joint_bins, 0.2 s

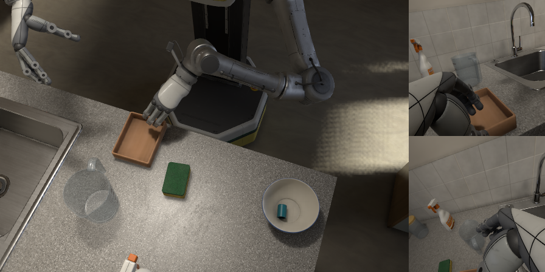R joints 75 55 -25 90 -98 84 -99, 655 -116 363, 1 76 -65, 95 -22 -24, 104, tips 9 -10 133, 25 112 135, 7 113 135, -11 113 131. L joints 46 44 -35 125 -146 75 -108, 576 32 68, 23 -44 -87, -96 4 -27, 34, tips 14 -25 134, 25 -75 135, 6 -75 135, -11 -76 132. Torso joints 687. Camera 1063 433 1092, -40 -20 -89, -35 93 -5

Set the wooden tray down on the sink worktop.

128 128 128 128 128 128 128 255 128 128 128 128 128 128 128 128 128 128 128 128 134 136 140 136 145 138 128 83 128 128 128 128 128 128 128 128 128 128 128 128 128
